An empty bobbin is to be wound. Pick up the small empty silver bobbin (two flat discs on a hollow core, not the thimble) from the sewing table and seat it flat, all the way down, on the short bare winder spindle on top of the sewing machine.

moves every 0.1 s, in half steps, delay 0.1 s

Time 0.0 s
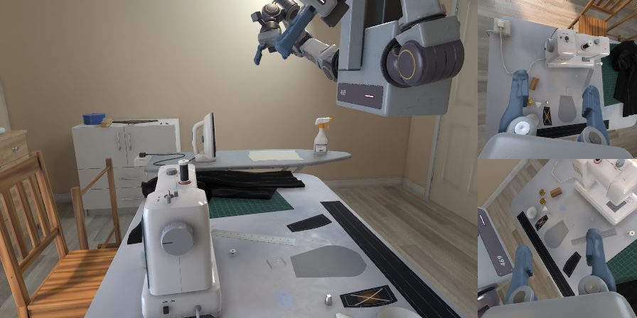C515 R528492512494576435406518529072e565474589 L520492390441578519509482598072e581433426

hold
R500504500 L500504500
R500514500e500514500 L500514500e500514500
R500528500e500528500 L500528500e500528500
R500542500e500542500 L500542500e500542500
R500554500e501550503 L500554500e498548499
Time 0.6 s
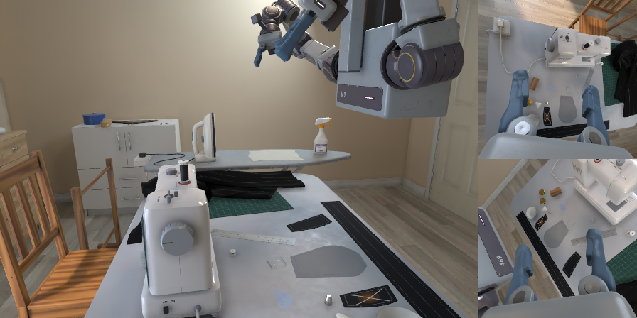C515 R528495512494576435406518529072e565476589 L520495390441578519509482598072e581435426

R500560500e501556503 L500560500e496552499
R500558500e499554502 L500558500e498552499
R500552500e500552500 L500552500e500552500
R500550500e500550500 L500550500e500552500
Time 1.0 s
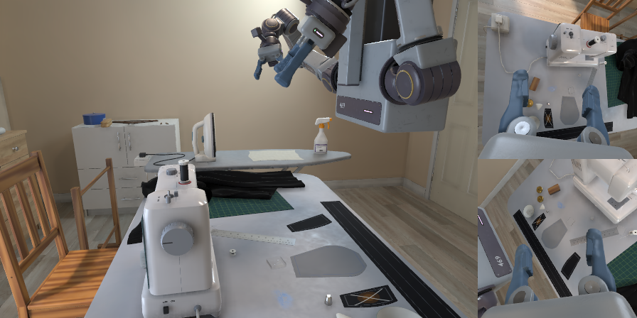C515 R528505512494576435406518529072e565486590 L520505390441578519508482598072e581444426

R500552500e500552500 L500552500e500552500
R500552500e500552500 L500552500e500552500
R500552500e500552500 L500552500e500552500
R500552500e500552500 L500550500e500552500
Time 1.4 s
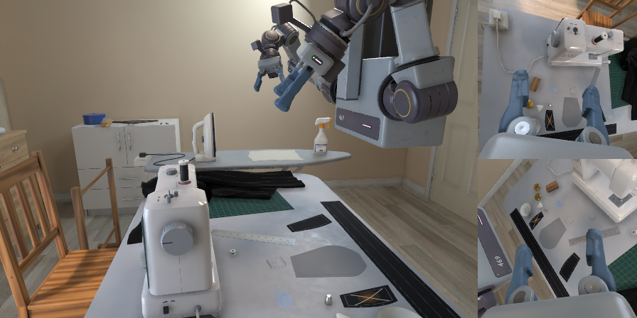C515 R528514512494576435406518529072e565495590 L520514390441578519509482598072e580453426

R500550500e500552500 L500550500e500552500
R500550500e500550500 L500550500e500552500
R500550500e500550500 L500550500e500552500
R500546500e499548497 L500546500e502550501
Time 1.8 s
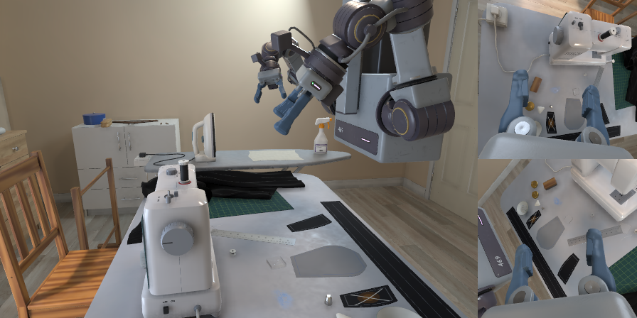C515 R528523512494576435406518529072e565504590 L520523390441578519509482598072e580462426

R500534500e499542497 L500534500e506546500
R500518500 L500520500
hold
R500502500 L500502500
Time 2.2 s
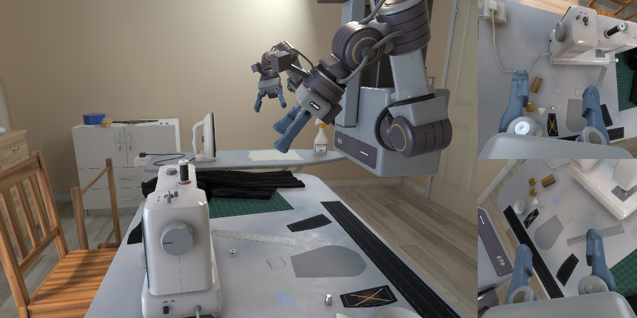C515 R528530512494576435406518529072e565512589 L520530390441578519509482598072e581470426

hold
hold
hold
L497516514500502500500
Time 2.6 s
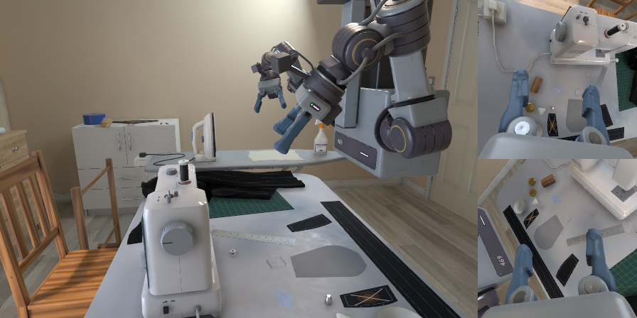C515 R528530512494576435406518529072e565512589 L520530390441578519509482598072e581470426

L494534530498506499495
L488558551496510501500
L484574569496514501494
L482588581496516501500
